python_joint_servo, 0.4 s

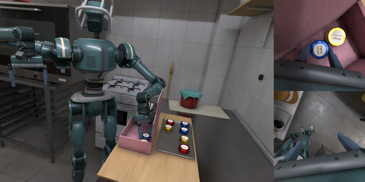R joints 49 108 -33 135 -69 94 -146, 256 -377 297, 0 0 -100, 0 -100 0, 110. L joints 50 33 -70 98 40 -79 57, 503 131 35, 34 -2 -94, -5 -100 0, 52. Torso joints 495. Base. Camera 1094 -344 529, -80 52 -31, 52 85 10
right.servo_j([0.851, 1.884, -0.570, 2.355, -1.211, 1.636, -2.553])
right.gripper.move(0.110)
left.servo_j([0.866, 0.577, -1.218, 1.707, 0.700, -1.378, 0.996])
left.gripper.move(0.052)
torso.move(0.495)
base.move(0.000, 0.000, 0.000)

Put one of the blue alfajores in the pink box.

left.servo_j([0.863, 0.576, -1.220, 1.705, 0.695, -1.374, 0.997])
left.gripper.move(0.063)
